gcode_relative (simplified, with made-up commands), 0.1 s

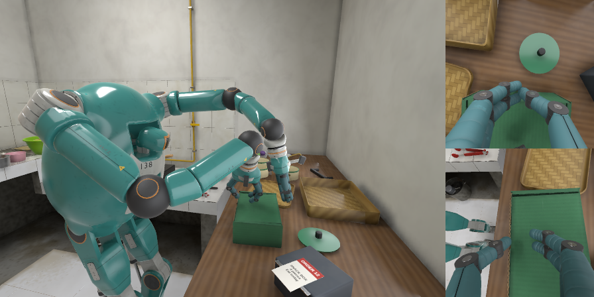R 458 62 105, -15 43 -89, 98 20 -7, 31, tips 0 -22 144, 12 24 145, -12 27 145. L 603 77 114, 26 1 -97, 14 -99 2, 0, tips 0 6 145, 12 -5 146, -12 -5 146. Base. Camera 596 -640 436, -28 93 -22, 96 29 0

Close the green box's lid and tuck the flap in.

T1 G91 G1 X4.2 Y-14.0 Z10.7 A0.4 B-3.4 C0.5 S11.4
T1 M100 (thumb) 0.0 1.1 -0.5
T1 M100 (index) 0.0 -1.6 -0.1
T1 M100 (middle) 0.0 -1.6 -0.4
T2 M100 (thumb) 0.0 -2.3 -1.5
T2 M100 (index) 0.0 1.7 -1.0
T2 M100 (middle) 0.0 1.7 -1.0
